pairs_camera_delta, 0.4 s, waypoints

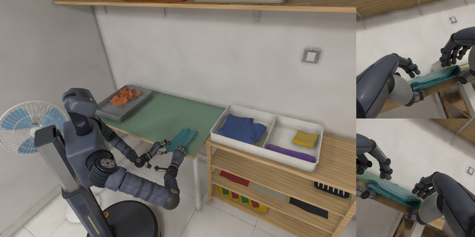R 10 230 1540, 28 -12 95, 20 -96 -18, 37, tips 15 21 124, 21 73 125, 4 73 125, -12 73 121, -28 76 109. L -68 206 1583, 86 3 52, -17 96 22, 37, tips 15 -21 124, 24 -73 125, 6 -73 125, -10 -40 66, -21 -39 59. Base. Camera 1880, -9 -79 -60

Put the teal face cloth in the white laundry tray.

R: position x=+4 y=-4 z=+4 rotation rx=-0.3 ry=+0.2 rz=+0.6 grip=-1 thumb thumb_x=+0 thumb_y=+0 thumb_z=+0 index index_x=+0 index_y=+0 index_z=+0 middle middle_x=+0 middle_y=+0 middle_z=+0 ring ring_x=+0 ring_y=+0 ring_z=+0 little little_x=+0 little_y=+0 little_z=+0 | L: position x=+3 y=-4 z=+4 rotation rx=-0.2 ry=-0.1 rz=+0.1 grip=-1 thumb thumb_x=+0 thumb_y=+0 thumb_z=+0 ring ring_x=+0 ring_y=+0 ring_z=+0 little little_x=+1 little_y=+0 little_z=-1 | base forward=+0 left=+0 turn_left=+0.0
